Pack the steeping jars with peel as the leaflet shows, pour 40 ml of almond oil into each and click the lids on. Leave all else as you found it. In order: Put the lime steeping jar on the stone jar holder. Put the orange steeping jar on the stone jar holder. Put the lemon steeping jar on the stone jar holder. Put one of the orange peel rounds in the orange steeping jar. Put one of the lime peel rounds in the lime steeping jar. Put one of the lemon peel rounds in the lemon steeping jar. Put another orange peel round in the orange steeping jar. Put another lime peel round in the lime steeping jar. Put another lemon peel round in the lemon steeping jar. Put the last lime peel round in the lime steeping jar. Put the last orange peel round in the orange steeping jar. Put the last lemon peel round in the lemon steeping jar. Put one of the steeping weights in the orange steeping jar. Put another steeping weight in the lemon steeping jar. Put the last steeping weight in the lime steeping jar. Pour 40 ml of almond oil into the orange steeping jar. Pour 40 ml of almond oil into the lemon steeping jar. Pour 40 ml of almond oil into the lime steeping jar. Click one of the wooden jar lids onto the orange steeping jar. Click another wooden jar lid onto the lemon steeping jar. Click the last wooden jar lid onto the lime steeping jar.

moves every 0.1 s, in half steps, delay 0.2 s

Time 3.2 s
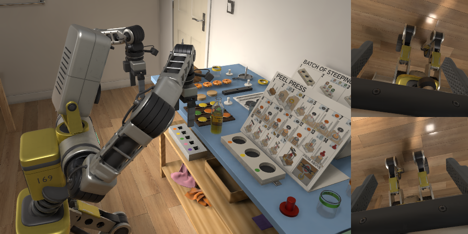C530 R506627468500600500539500408110e486586400 L462625517500600500539500408110e405588557

hold
R500498500 L500498500
R500490500e500490500 L500490500e500490500
R500480500e500478500 L500480500e500478500
R500472500e500470500 L500470500e500470500
R500464500e500464500 L500464500e500464500
R500454500e500460502 L500456500e500460500
R498450500e499458502 L500450500e501458498
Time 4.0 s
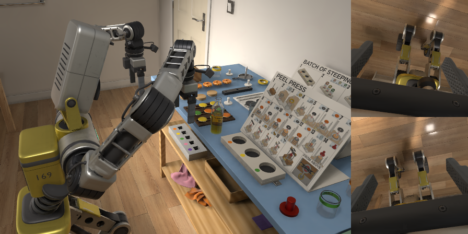C530 R506623468500600500539500408110e486582400 L462620517500600500539500408110e405584557

R500454500e499458502 L500452500e501458498
R500458500e500460500 L500458500e500460500
R500460500e500460500 L500462500e500460500
R500460500e500460500 L500460500e500460500
R500462500e500460500 L500462500e500460500
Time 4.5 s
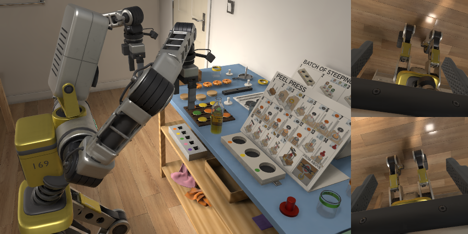C530 R506610468500600500539500408110e486571401 L462607517500600500539500408110e405573556

R500462500e500460500 L500462500e500460500
R500462500e500460500 L500462500e500460500
R500460500e500460500 L500460500e500460500
R500462500e502460500 L500460500e500460500
R500460500e500460500 L500460500e500460500
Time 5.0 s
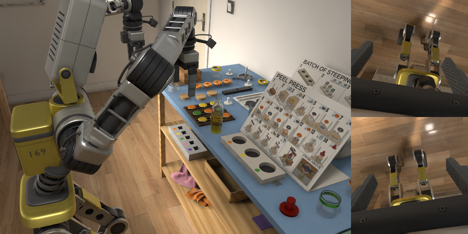C530 R506598468500600500539500408110e486557401 L462595517500600500539500408110e405559556

R500458500e500460500 L500460500e500460500
R500458500e500460500 L500458500e500460500
R500462500e500460500 L500462500e500460500
R500462500e500460500 L500460500e500460500
R500460500e500460500 L500460500e500460500
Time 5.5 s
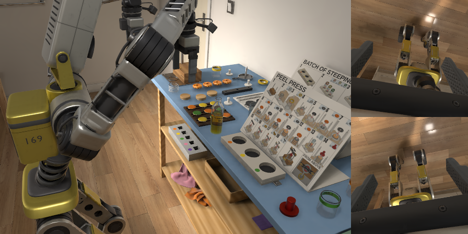C530 R506588468500600500539500408110e486548401 L462585517500600500539500408110e405550556

R500460500e500460500 L500460500e500460500
R500460500e500460500 L500460500e500460500
R500462500e500460500 L500462500e500460500
R500462500e500460500 L500462500e500460500
R500466500e501462498 L500466500e500462502
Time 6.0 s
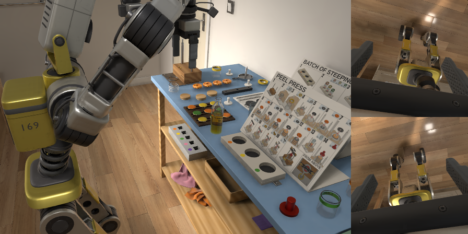C530 R506577468500600500539500408110e486537401 L462574517500600500539500408110e405539556

R500472500e503462497 L500472500e499464504
R500482500e501474498 L500484500e499476502
L500494500
hold
hold
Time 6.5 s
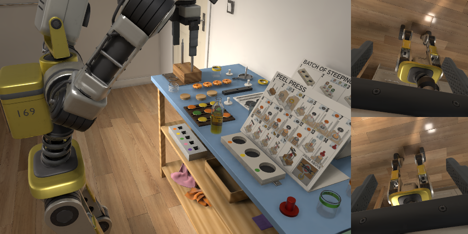C530 R506568468500600500538500408110e486527400 L462566517500600500539500408110e405529557

R500498500
hold
hold
B506500497
B516500492
B528500485
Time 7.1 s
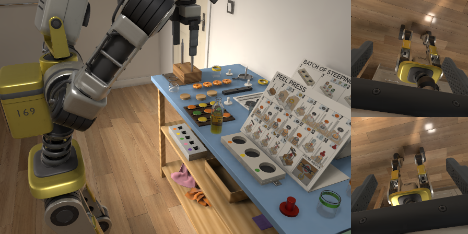C530 R506568468500600500539500408110e486527400 L462566517500600500539500408110e405529557

B539499479
B549499475
B556499471
B560498468
R502500500 B562498467
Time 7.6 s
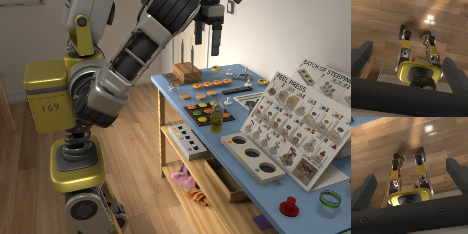C530 R525568468500600500532500405110e499527402 L485566520500600500532500405110e427529563

B562498468
B560498469
B554498471
B547499475
B538499480
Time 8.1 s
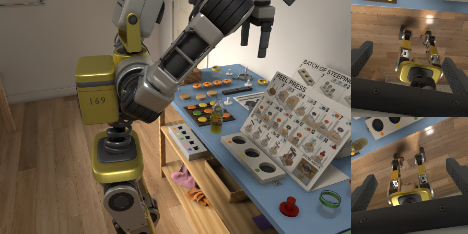C530 R562568464500600500519500402110e528527401 L529566520500600500519500402110e481529571

B527500485
B515500491
B505500496
B500500494
B499500486
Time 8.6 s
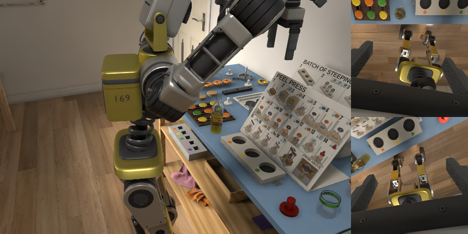C530 R575568461500600500514500401110e538527400 L545566519500600500514500401110e500529572

B500500477
B500500469
B500500461
B501500453
R500500498 B501500446
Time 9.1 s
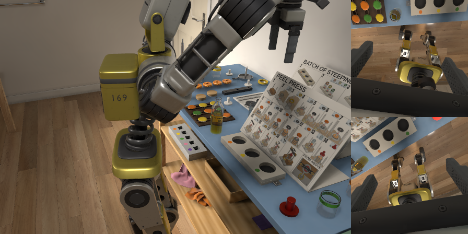C530 R572568451500600500504500400110e530527394 L548566512500600500504500400110e509529569

B500500440
L501500498 B500500435
B500500431
B500500427
B500500424
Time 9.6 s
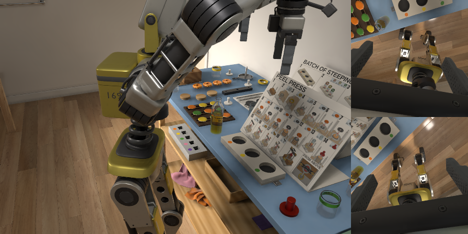C530 R566568430500600500483500401110e515527385 L556566495500600500483500401110e526529561

B500500421
B500500420
B500500420
B500500421
B500500422
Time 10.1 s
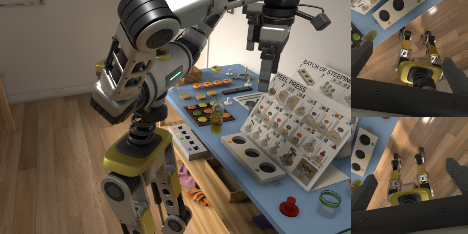C530 R548568402500600500452500413110e482527376 L559566466500600500452500412110e555529536

B500500424
B500500428
B500500432
B500500437
B500500443
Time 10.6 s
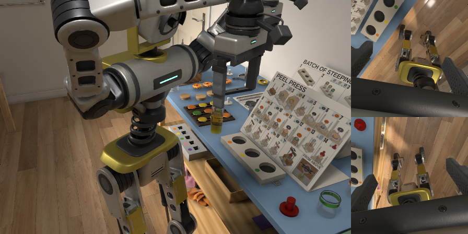C530 R528568385500600500430500428110e460527376 L555566444500600500431500428110e568529515

B500500449
B500500456
L500500502 B500500464
B500500471
B500500479
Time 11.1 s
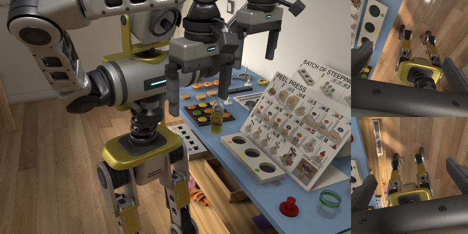C530 R509568376500600500418500443110e440527381 L548566429500600500418500443110e575529494

R502500501 B500500488
hold
L502500501
hold
hold
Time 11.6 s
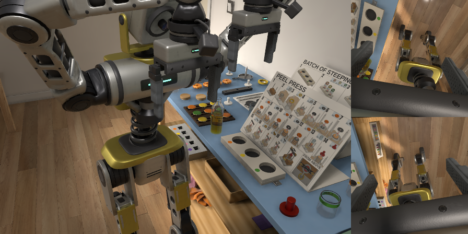C530 R505568375500600500415500448110e434527384 L546566425500600500415500448110e577529487

hold
L512514497500498500488
L526532496500496500477
L542554494500494500500
L556570492500492500488e531532511
L564578491500490500500e533536510
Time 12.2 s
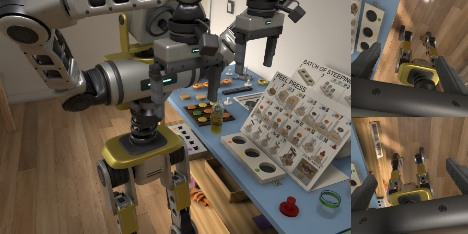C530 R505568375500600500415500448110e434527384 L549569424500600500416500446087e579531488

L566582490500490500500e533540508
L566584490500492500500e531542507
L565582488500490500500e528540505
L565582488500490498500e533550502
L566582490500490498500e535558500
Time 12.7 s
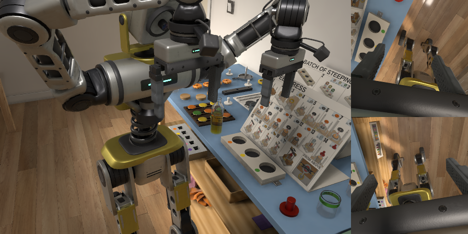C530 R505568375500600500415500448110e434528384 L568593422499600500421500439075e590544490

L566584490500490500500
L565584488498490500500e525554500
L566582490500490498500e521552495
L567582490500490498500e519550493
L567582488498490499500e515546494
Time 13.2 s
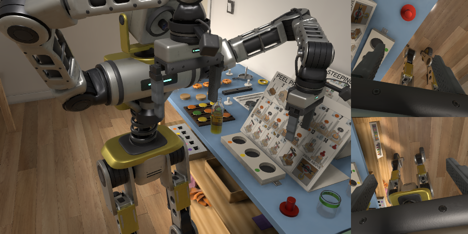C530 R505568375500600500415500448110e434527384 L584614419499600500427500432075e596556490

L566584490500490500500
L566582490500490500500
L565582488500490498500
L563580489500492498500e507542478
L559574488498492500500
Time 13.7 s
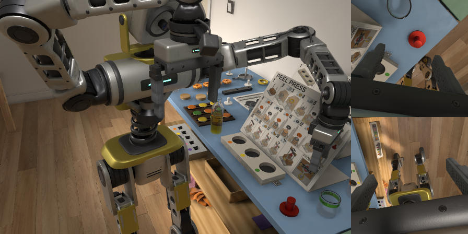C530 R505568375500600500415500448110e434527384 L603638416499600501434500425075e600568487

L545556491498494500500
L530536495500496498500
L513516495
L505504497
hold
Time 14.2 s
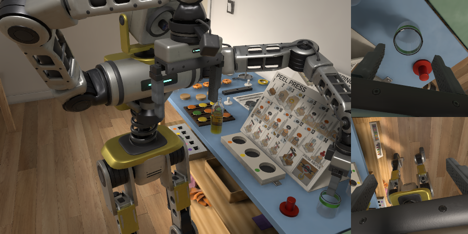C530 R505568375500600500415500448110e434528384 L616655414500600501439500421075e601577481

hold
L498514500
L499528502
L499540504
L499546502
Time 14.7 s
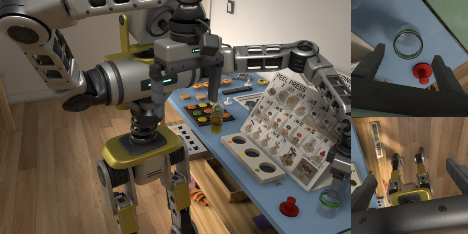C530 R505568375500600500415500448110e434528384 L617658414500600501439501421075e601579480

L499548502
L498544500
L498536500
L500528500
L500518500
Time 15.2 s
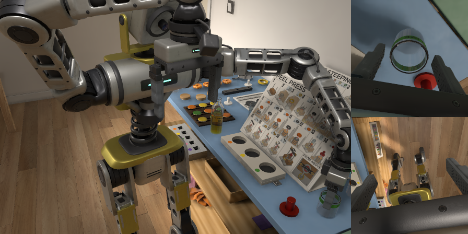C530 R505568375500600500415500448110e434528384 L617670415500600501439501421075e601584477

hold
hold
L500498500498500500472
L500500500
hold
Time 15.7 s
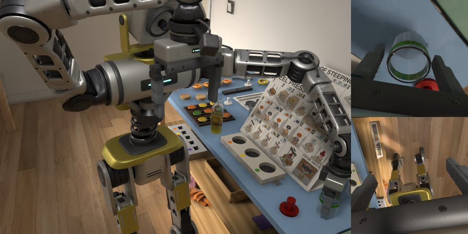C530 R505568375500600500415500448110e434528384 L617673415500600501439501421075e601585477

hold
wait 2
L497486505
L491470513
L477454530
L461448553
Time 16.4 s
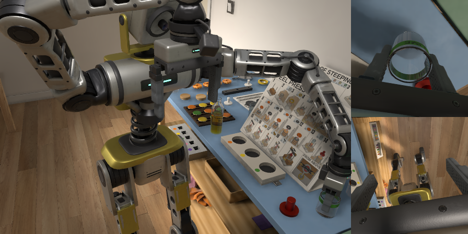C530 R505568375500600500415500448110e435528384 L616671416500600500439500421056e601583479

L451454568
L443466578
L438480583502498501500
L439492585
L439500585
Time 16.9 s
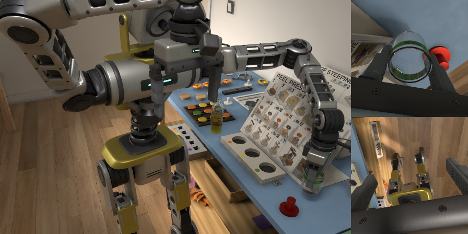C530 R505568375500600500415500448110e435528384 L605660430500600499439500421056e601580498

L437506586
L441514578
L449518568
L464520548
L480522528500500500500
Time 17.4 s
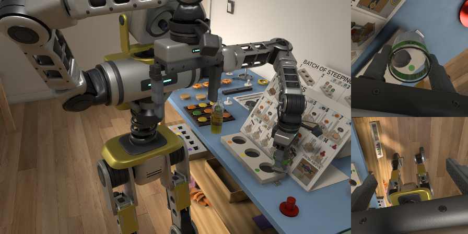C530 R505568375500600500415500448110e435528384 L588661453500600500440500420056e594587522

L492514510
L499504502
hold
hold
L500502502
L499506504
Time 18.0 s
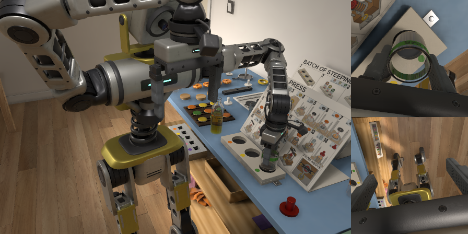C530 R505568375500600500415500448110e434528384 L583665460500600500440500420056e590589529

L499510504
L500514502
L500518500
L500522500
L500514500
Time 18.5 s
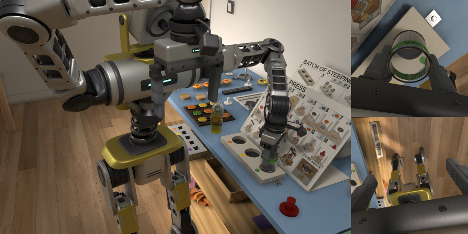C530 R505568375500600500415500448110e434528384 L583668461500600500440500420056e591589528

hold
hold
L500502500500500500516
hold
hold
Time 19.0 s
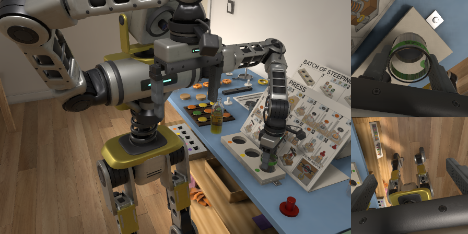C530 R505568375500600500415500448110e434528384 L583670461500600500440500420056e591588528

hold
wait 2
L500482500
L502460500
L505434497
L513418493502496500500
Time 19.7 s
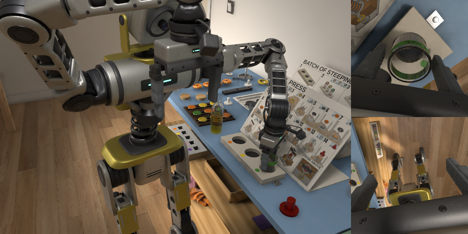C530 R505568375500600500415500448110e434528384 L583669461500600500440500420072e591589528

L535416483503480495500
L557422472502466491500
L570428466504460491500
L574430465504458491500
L573430463503458489500
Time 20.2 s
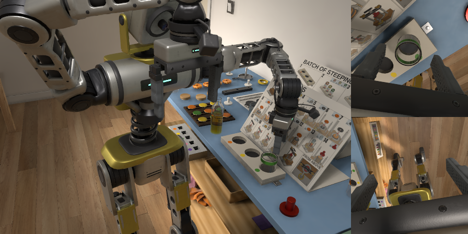C530 R505568375500600500415500448110e434528384 L592646456504600501455503411072e592587526

L573430463503458489503
L573430463503460489500
L574432465503460489500
L575438463503458489500
L581448460503458489500
